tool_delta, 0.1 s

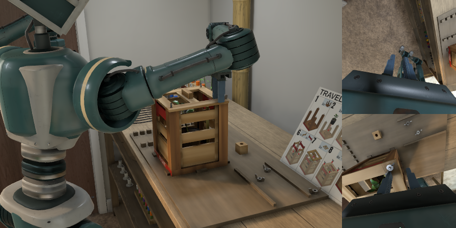R 140 366 1194, 0 100 -1, 25 -1 -97, 38. L -469 309 1441, 0 100 -1, 94 0 -34, 22. Base. Camera 638, -1 33 94, 100 4 0

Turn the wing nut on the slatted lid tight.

R516489500501500499501 L501500500 B500500500
